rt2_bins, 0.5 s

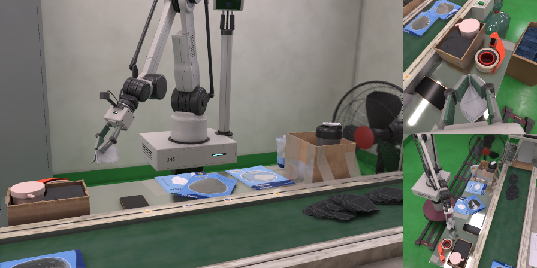R 465 -471 155, 41 -60 -69, -82 -57 0, 4. Camera 1801 -676 536, -90 37 -24, 38 92 2

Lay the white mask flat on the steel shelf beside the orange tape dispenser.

0 128 128 92 128 128 128 255
